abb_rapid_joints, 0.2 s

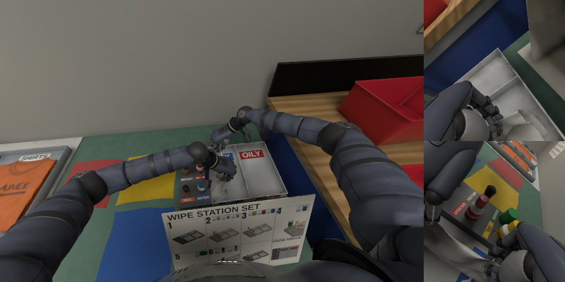R joints 70 32 -91 70 113 -53 -67, 566 -108 89, 0 0 -100, 1 100 0, 0, tips 16 38 124, 22 51 126, 4 51 126, -12 47 122, -27 49 109. L joints 54 16 -82 95 65 -54 -16, 406 -107 89, 0 0 -100, 0 100 0, 0, tips 14 -39 123, 20 -52 125, 5 -51 124, -12 -47 121, -28 -49 109. Torso joints 802. Base. Head -8 50. Camera 126 -11 689, 64 -9 -77, -14 -99 0
T_ROB_R: MoveAbsJ [69.5,32.4,-91.4,69.7,113.4,-52.7,-67.4], vmax, fine, tool0;
T_ROB_R: g_MoveTo 0.0;
T_ROB_R: Set_thumb [15.7,37.8,123.8];
T_ROB_R: Set_index [22.2,51.3,125.6];
T_ROB_R: Set_middle [3.7,51.5,126.2];
T_ROB_R: Set_ring [-12.3,47.5,121.8];
T_ROB_R: Set_little [-27.3,49.1,109.3];
T_ROB_L: MoveAbsJ [54.3,15.7,-82.3,94.9,65.3,-54.2,-16.4], vmax, fine, tool0;
T_ROB_L: g_MoveTo 0.0;
T_ROB_L: Set_thumb [14.3,-39.3,122.8];
T_ROB_L: Set_index [20.3,-51.7,125.2];
T_ROB_L: Set_middle [4.6,-50.8,124.4];
T_ROB_L: Set_ring [-12.2,-47.1,121.5];
T_ROB_L: Set_little [-28.0,-48.7,109.2];
Set_torso [801.9];
Set_base [0.0,0.0,0.0];
Set_head [-7.9,50.0];

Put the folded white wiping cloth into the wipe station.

T_ROB_R: MoveAbsJ [68.5,32.5,-91.3,68.1,113.1,-53.2,-69.0], vmax, fine, tool0;
T_ROB_R: Set_thumb [15.8,49.6,119.9];
T_ROB_R: Set_index [20.5,43.0,122.9];
T_ROB_R: Set_middle [3.8,46.6,123.5];
T_ROB_R: Set_ring [-12.2,48.3,121.7];
T_ROB_R: Set_little [-27.2,49.1,109.3];
T_ROB_L: MoveAbsJ [53.3,13.4,-83.0,92.1,64.2,-53.1,-16.7], vmax, fine, tool0;
T_ROB_L: Set_thumb [16.2,-47.8,119.8];
T_ROB_L: Set_index [19.9,-44.3,122.3];
T_ROB_L: Set_middle [4.7,-48.7,123.4];
T_ROB_L: Set_little [-27.9,-49.2,109.2];
Set_base [0.2,0.0,0.0];
Set_head [-7.7,50.0];
